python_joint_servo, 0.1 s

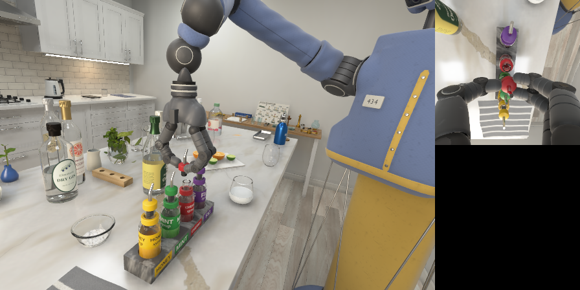R joints 119 26 -125 100 -63 24 34, 787 -124 196, -4 3 -100, -62 79 5, 19, tips 0 -21 158, 15 19 161, -15 21 161. Torso joints 778. Base. Camera 967 364 423, -46 -84 -29, -88 46 9
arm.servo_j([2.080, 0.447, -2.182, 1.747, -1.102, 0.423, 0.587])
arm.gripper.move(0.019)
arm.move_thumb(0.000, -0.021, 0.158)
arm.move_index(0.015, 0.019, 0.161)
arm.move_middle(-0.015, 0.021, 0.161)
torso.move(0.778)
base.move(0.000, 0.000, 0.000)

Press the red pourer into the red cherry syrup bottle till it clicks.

arm.servo_j([2.076, 0.451, -2.180, 1.750, -1.097, 0.418, 0.591])
arm.gripper.move(0.004)
arm.move_thumb(0.000, -0.005, 0.149)
arm.move_index(0.015, 0.002, 0.150)
arm.move_middle(-0.015, 0.003, 0.151)
